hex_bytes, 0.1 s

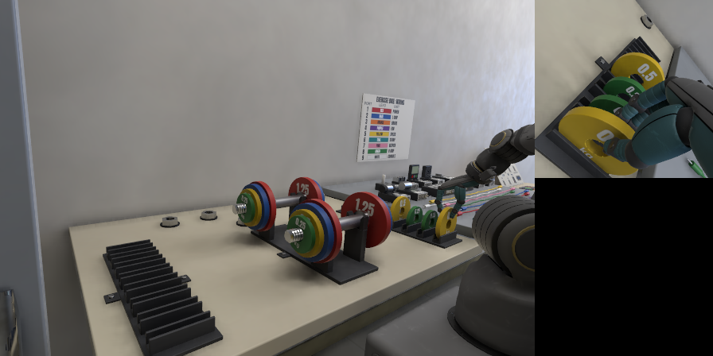R 491 219 797, 0 100 0, -58 0 82, 6, tips 13 30 104, 20 49 105, 6 49 106. Base. Camera 301, 1 18 98, 100 -4 0

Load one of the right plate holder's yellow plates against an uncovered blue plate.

7F98027FE800800800FFF800800800800800800800800800800800800
